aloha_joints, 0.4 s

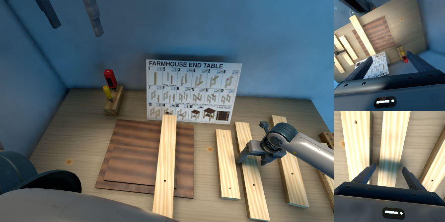R joints 46 46 -76 104 -124 79 46, 511 -263 44, 1 0 -100, 20 -98 0, 99. L joints 124 66 -92 111 115 -111 50, 469 399 589, 0 0 -100, 0 100 0, 128. Torso joints 805. Base. Head 19 53. Camera 125 25 802, 57 19 -80, 32 -95 0
[2.168, 1.145, -1.613, 1.939, 1.999, -1.937, 0.870, 1.00, 0.805, 0.802, -1.329, 1.817, -2.168, 1.379, 0.804, 0.77, 0.805, 0.000, 0.000, 0.000, 0.328, 0.923]

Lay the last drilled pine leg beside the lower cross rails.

[2.168, 1.145, -1.613, 1.939, 1.999, -1.937, 0.870, 1.00, 0.865, 0.878, -1.279, 1.737, -2.060, 1.376, 0.666, 0.78, 0.805, 0.000, 0.000, 0.000, 0.328, 0.923]
